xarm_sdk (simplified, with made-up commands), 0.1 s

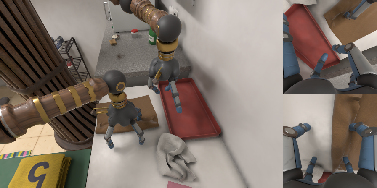R 640 -204 847, 6 -12 -99, 33 94 -9, 165, tips 0 -92 179, 93 0 179, 0 92 179, -92 0 179. L 761 -1 964, 0 0 -100, -76 -64 0, 26, tips 0 23 179, 146 0 158, 0 -23 179, -146 0 158. Base. Camera 834 -444 1419, -26 62 -74, 94 33 -5
right.set_servo_cartesian([640.3, -203.8, 847.4, -174.6, 5.3, 160.9])
right.set_gripper_position(718)
right.move_thumb(0.0, -92.4, 178.7)
right.move_index(92.7, -0.4, 178.7)
right.move_middle(-0.3, 92.3, 178.5)
right.move_ring(-92.2, 0.2, 178.8)
left.set_servo_cartesian([760.5, -1.5, 964.4, -179.9, 0.0, -49.9])
left.set_gripper_position(113)
left.move_thumb(0.0, 22.8, 178.9)
left.move_index(145.8, 0.0, 157.7)
left.move_middle(0.1, -22.8, 179.0)
left.move_ring(-145.6, -0.3, 158.0)
base.move(0.0, 0.0, 0.0)

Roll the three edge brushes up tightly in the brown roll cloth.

right.set_servo_cartesian([641.7, -209.7, 847.4, -174.2, 5.5, 160.6])
right.set_gripper_position(714)
right.move_thumb(0.0, -92.4, 178.4)
right.move_index(92.1, -0.1, 179.5)
right.move_middle(-0.2, 92.3, 178.6)
right.move_ring(-92.1, 0.2, 179.3)
left.set_servo_cartesian([760.7, -1.3, 964.2, -179.9, 0.0, -49.9])
left.move_index(146.7, 0.0, 157.5)
left.move_middle(0.2, -22.7, 179.1)
left.move_ring(-145.9, -0.3, 158.1)
